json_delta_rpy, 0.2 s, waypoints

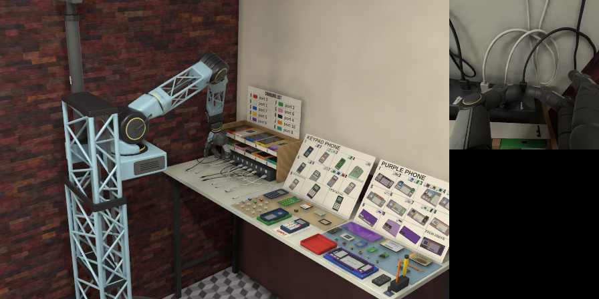R 796 368 34, 26 10 -96, -20 98 5, 7, tips 0 -18 159, 30 95 176, 0 13 161, -30 95 176. Camera -784 -1840 1063, 55 76 -34, 81 -58 1

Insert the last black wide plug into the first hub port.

{"arm": {"position": {"x": 4.8, "y": 0.2, "z": -1.4}, "grip": 0.00, "thumb": {"thumb_x": 0.0, "thumb_y": 11.1, "thumb_z": -6.6}, "index": {"index_x": 0.0, "index_y": 0.7, "index_z": -0.1}, "middle": {"middle_x": 0.0, "middle_y": -17.5, "middle_z": -10.1}, "ring": {"ring_x": 0.0, "ring_y": -0.3, "ring_z": 0.2}}}
